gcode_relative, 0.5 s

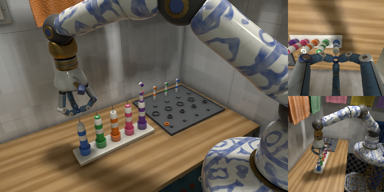R 530 336 193, 0 -2 -100, 49 87 -2, 14, tips 0 -15 132, 13 7 131, -13 7 131. Base. Camera -53 477 567, 72 -48 -50, -56 -83 -2

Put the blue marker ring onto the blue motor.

G91 G1 X3.6 Y0.4 Z-11.9 A0.0 B0.0 C-0.3 S0.0
